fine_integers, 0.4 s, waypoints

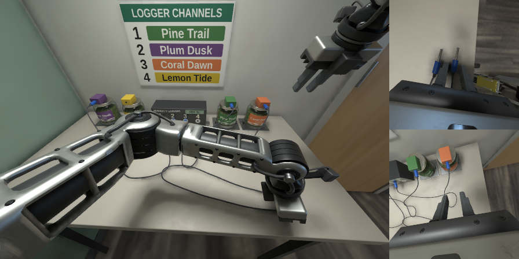R 506 -282 1094, 40 0 -92, 2 -100 0, 28. L 277 -228 838, -6 -37 -93, -99 15 0, 28. Base. Camera 126 5 1229, 78 5 -63, 6 -100 0
50555,-28158,109354,30741,270,6466,2762,27717,-22776,83842,18454,-21449,3503,2761,0,0,0

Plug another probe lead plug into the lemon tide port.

50552,-28149,109362,30741,274,6470,2762,27722,-22875,83442,18468,-21445,3519,2761,0,-1,0
